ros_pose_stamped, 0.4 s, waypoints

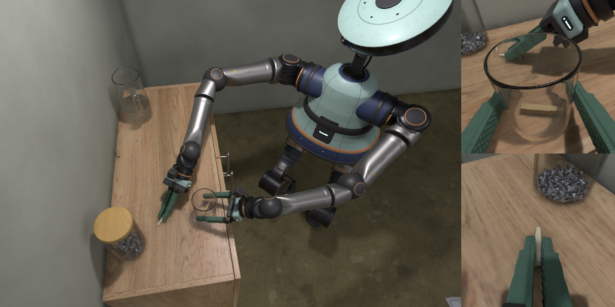R 732 -283 16, 81 11 -57, 13 -99 0, 7. L 638 -188 35, 38 -85 -37, -91 -41 0, 74. Camera 938 129 917, -49 -34 -80, -59 81 1
right_pose: {position: {x: 0.7323, y: -0.2832, z: 0.0162}, orientation: {x: -0.885, y: -0.056, z: -0.462, w: 0.031}}
right_gripper: {position: 0.0069}
left_pose: {position: {x: 0.6376, y: -0.1882, z: 0.0352}, orientation: {x: 0.694, y: -0.450, z: 0.473, w: 0.304}}
left_gripper: {position: 0.0736}

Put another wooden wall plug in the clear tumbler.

right_pose: {position: {x: 0.6445, y: -0.2540, z: 0.1458}, orientation: {x: -0.943, y: -0.134, z: -0.301, w: 0.043}}
right_gripper: {position: 0.0000}
left_pose: {position: {x: 0.6377, y: -0.1882, z: 0.0352}, orientation: {x: 0.695, y: -0.450, z: 0.472, w: 0.304}}
left_gripper: {position: 0.0669}
